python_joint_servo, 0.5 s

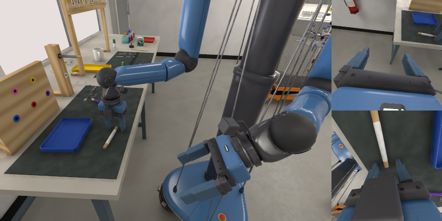R joints 21 -3 95 0 -92 -55, 391 -338 12, 0 0 -100, 55 -83 0, 50. L joints -5 -17 116 38 -58 124, 460 66 158, 59 -57 -57, -75 -66 -11, 94. Torso joints 815. Base. Camera 663 177 489, -62 -54 -57, -68 73 4
right.servo_j([0.375, -0.058, 1.662, -0.001, -1.604, -0.961])
right.gripper.move(0.050)
left.servo_j([-0.085, -0.296, 2.032, 0.667, -1.005, 2.170])
left.gripper.move(0.094)
torso.move(0.815)
base.move(0.000, 0.000, 0.000)

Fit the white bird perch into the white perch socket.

right.servo_j([0.375, -0.058, 1.663, -0.001, -1.606, -0.960])
right.gripper.move(0.000)
